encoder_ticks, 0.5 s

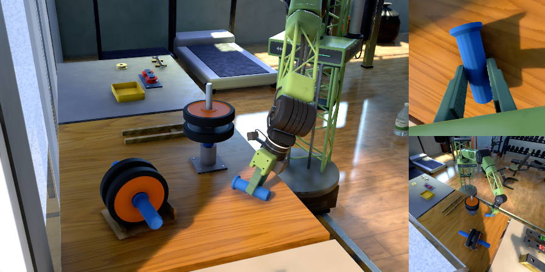R joints -18 72 53 -25 55 -52, 1116 255 21, 14 -32 -94, -98 6 -17, 30. Torso joints 725. Base. Camera 2012 652 664, -76 -47 -44, -53 85 1
1843,2868,2652,1762,2676,1455,30,725,0,0,2048

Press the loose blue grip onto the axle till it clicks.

1874,2795,2716,1894,2621,1371,0,726,0,0,2048
